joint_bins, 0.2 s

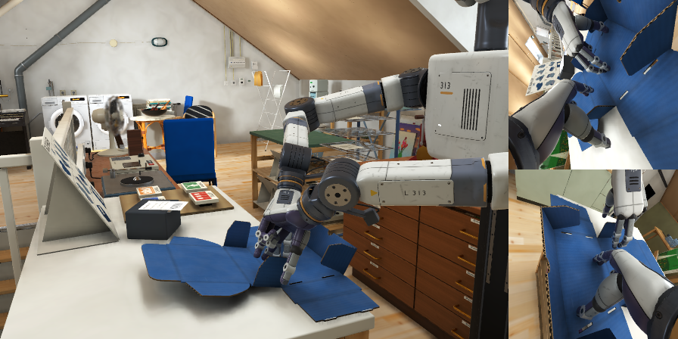R joints 75 34 -96 95 62 -41 22, 567 -39 865, 2 1 -100, 65 76 3, 96, tips 16 -10 122, 24 106 124, 6 106 125, -10 41 66, -21 39 60. L joints 70 35 -80 79 90 -41 -67, 665 95 903, 50 -1 -86, 3 100 0, 96, tips 16 12 123, 24 -105 124, 6 -106 125, -10 -40 66, -21 -39 60. Torso joints 710. Base. Camera 969 810 1264, -34 -91 -22, -93 36 -3

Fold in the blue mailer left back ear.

128 128 128 128 128 128 128 255 128 128 128 128 128 128 128 128 128 128 128 128 128 128 128 128 128 128 128 128 128 128 255 128 128 128 128 128 128 128 128 128 128 128 128 128 128 128 128 128 128 128
